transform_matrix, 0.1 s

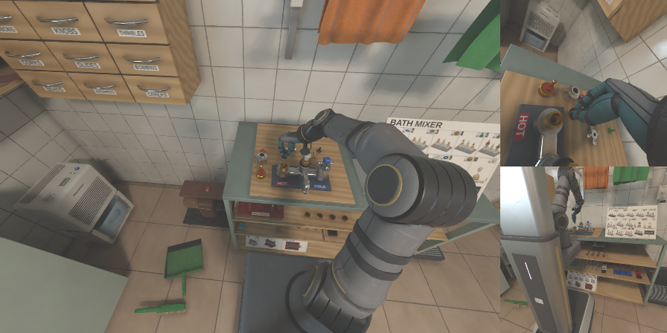R 510 78 896, 0 0 -100, 61 79 0, 0, tips 14 32 104, 18 45 105, 3 43 106. Base. Camera 15 166 1405, 63 6 -77, 9 -100 0
matrix: -0.793 0.610 -0.001 0.510 0.610 0.793 -0.001 0.078 0.000 -0.002 -1.000 0.896; gripper: 0.000; thumb: 0.014 0.032 0.104; index: 0.018 0.045 0.105; middle: 0.003 0.043 0.106
base: 0.000 0.000 0.000

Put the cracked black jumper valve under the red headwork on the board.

matrix: -0.792 0.610 -0.001 0.565 0.610 0.792 -0.001 0.088 0.000 -0.001 -1.000 0.887; thumb: 0.013 0.037 0.102; index: 0.018 0.043 0.104; middle: 0.003 0.041 0.104
